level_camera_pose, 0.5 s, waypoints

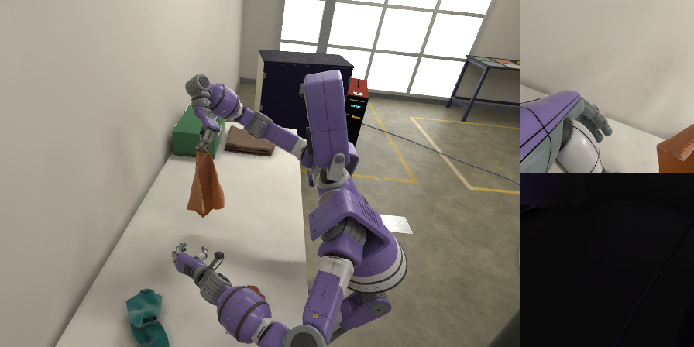R -151 569 1016, -26 90 -34, 74 -3 -67, 0, tips 17 38 125, 22 53 126, 2 48 125, -12 46 122. L -149 813 771, 4 34 94, 100 0 -5, 50, tips 15 -14 124, 21 -79 125, 4 -80 125, -13 -80 122. Base. Camera 991, 5 54 84, 100 -9 0
R462642504474590466574497433000t500500500i500500500m500500500r500500500 L463703443504534594600500495050t500500500i500500500m500500500r500500500 B500500500

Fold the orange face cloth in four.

R465642504480591463584497446000t503539480i495474487m502491495r500501500 L466703443505534594600500495050
